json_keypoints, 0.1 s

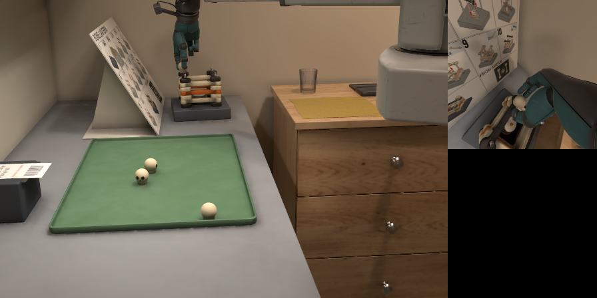R 761 -319 138, -13 19 -97, 56 -79 -23, 34, tips 15 23 122, 24 72 123, 6 72 123, -8 31 73, -18 31 66. Base. Camera -7 1170 431, 38 -87 -31, -92 -39 -2
{"arm": {"points": [776.9, -342.1, 254.8, 745.8, -297.6, 144.5, 776.0, -340.4, 131.9], "thumb": [14.7, 23.0, 122.2], "index": [23.6, 71.9, 122.7], "middle": [5.8, 71.8, 122.8], "ring": [-8.2, 30.5, 73.2], "little": [-18.0, 30.5, 66.3]}, "base": [0.0, 0.0, 0.000]}

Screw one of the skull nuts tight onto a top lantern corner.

{"arm": {"points": [785.1, -331.7, 256.2, 737.5, -308.5, 145.2, 785.1, -330.9, 133.2], "thumb": [14.9, 23.2, 122.2], "index": [23.6, 72.0, 122.6], "middle": [6.7, 72.0, 122.8], "ring": [-9.2, 31.5, 76.2], "little": [-17.6, 31.0, 68.9]}, "base": [0.1, 0.1, 0.000]}
